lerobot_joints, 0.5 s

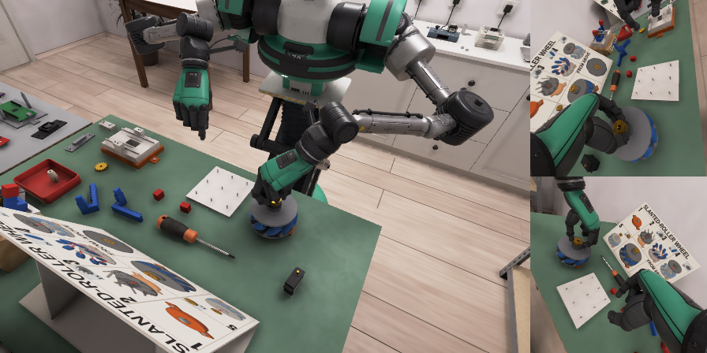R joints 72 54 -56 129 60 -81 43, 454 -101 987, 1 1 -100, 91 42 1, 16, tips 15 25 125, 15 68 126, 6 44 74, -10 41 66, -21 39 59. L joints 68 52 -60 108 76 -64 -4, 512 116 915, 0 1 -100, -60 80 1, 21, tips 16 -29 124, 24 -63 125, 6 -66 125, -10 -41 57, -22 -41 52. Torso joints 230. Base. Camera 935 265 1408, -66 -28 -69, -42 91 4
{"right_j1.pos": 71.9, "right_j2.pos": 54.1, "right_j3.pos": -56.2, "right_j4.pos": 129.1, "right_j5.pos": 59.8, "right_j6.pos": -80.7, "right_j7.pos": 42.6, "right_grip.pos": 17, "right_thumb_x.pos": 15.2, "right_thumb_y.pos": 25.1, "right_thumb_z.pos": 124.8, "right_index_x.pos": 15.0, "right_index_y.pos": 68.4, "right_index_z.pos": 125.7, "right_middle_x.pos": 6.2, "right_middle_y.pos": 43.8, "right_middle_z.pos": 74.1, "right_ring_x.pos": -10.0, "right_ring_y.pos": 40.7, "right_ring_z.pos": 65.5, "right_little_x.pos": -20.9, "right_little_y.pos": 39.3, "right_little_z.pos": 59.4, "left_j1.pos": 67.9, "left_j2.pos": 51.8, "left_j3.pos": -60.0, "left_j4.pos": 107.8, "left_j5.pos": 76.1, "left_j6.pos": -64.2, "left_j7.pos": -3.9, "left_grip.pos": 22, "left_thumb_x.pos": 16.3, "left_thumb_y.pos": -28.5, "left_thumb_z.pos": 124.3, "left_index_x.pos": 23.8, "left_index_y.pos": -63.1, "left_index_z.pos": 125.1, "left_middle_x.pos": 5.6, "left_middle_y.pos": -66.3, "left_middle_z.pos": 124.6, "left_ring_x.pos": -10.1, "left_ring_y.pos": -41.1, "left_ring_z.pos": 56.8, "left_little_x.pos": -21.5, "left_little_y.pos": -41.0, "left_little_z.pos": 51.6, "t1.pos": 230.5, "forward.pos": 0.0, "left.pos": 0.0, "turn_left.pos": 0.0}

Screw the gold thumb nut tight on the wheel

{"right_j1.pos": 72.1, "right_j2.pos": 53.8, "right_j3.pos": -56.2, "right_j4.pos": 128.5, "right_j5.pos": 60.3, "right_j6.pos": -81.0, "right_j7.pos": 42.3, "right_grip.pos": 16, "right_thumb_x.pos": 15.3, "right_thumb_y.pos": 25.1, "right_thumb_z.pos": 124.8, "right_index_x.pos": 14.7, "right_index_y.pos": 68.1, "right_index_z.pos": 125.7, "right_middle_x.pos": 6.1, "right_middle_y.pos": 43.3, "right_middle_z.pos": 73.8, "right_ring_x.pos": -10.0, "right_ring_y.pos": 40.6, "right_ring_z.pos": 64.7, "right_little_x.pos": -21.4, "right_little_y.pos": 39.3, "right_little_z.pos": 58.8, "left_j1.pos": 74.6, "left_j2.pos": 34.3, "left_j3.pos": -59.5, "left_j4.pos": 76.3, "left_j5.pos": 103.0, "left_j6.pos": -93.1, "left_j7.pos": -76.9, "left_grip.pos": 7, "left_thumb_x.pos": 15.9, "left_thumb_y.pos": -48.6, "left_thumb_z.pos": 118.2, "left_index_x.pos": 22.3, "left_index_y.pos": -54.3, "left_index_z.pos": 122.4, "left_middle_x.pos": 5.4, "left_middle_y.pos": -58.0, "left_middle_z.pos": 121.9, "left_ring_x.pos": -10.1, "left_ring_y.pos": -43.1, "left_ring_z.pos": 55.8, "left_little_x.pos": -21.5, "left_little_y.pos": -42.0, "left_little_z.pos": 50.6, "t1.pos": 230.3, "forward.pos": 0.1, "left.pos": 0.0, "turn_left.pos": 0.0}
